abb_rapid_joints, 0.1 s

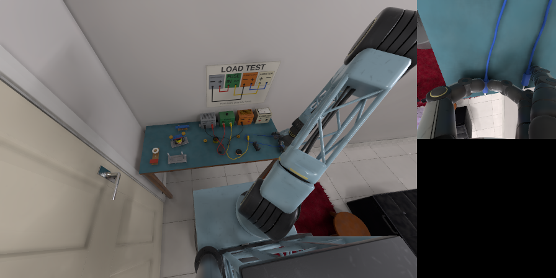R joints 47 41 1 124 21 10 -57, 452 -379 806, 12 -2 -99, 98 -17 12, 4, tips 0 -16 157, 30 99 175, 0 11 159, -30 102 174. Torso joints 520. Camera 11 195 1664, 55 -9 -83, -15 -99 0
MoveAbsJ [47.3,40.8,1.1,124.4,21.4,10.1,-57.5], vmax, fine, tool0;
g_MoveTo 3.6;
Set_thumb [0.0,-15.6,157.0];
Set_index [30.3,99.0,174.7];
Set_middle [0.0,11.3,158.8];
Set_ring [-30.3,101.7,174.1];
Set_torso [520.2];

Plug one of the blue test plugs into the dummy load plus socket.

MoveAbsJ [47.4,41.1,1.2,124.3,21.4,10.0,-57.5], vmax, fine, tool0;
g_MoveTo 0.0;
Set_thumb [0.0,-1.7,149.0];
Set_index [30.3,114.2,165.4];
Set_middle [0.0,-10.5,144.7];
Set_ring [-30.3,108.4,169.2];
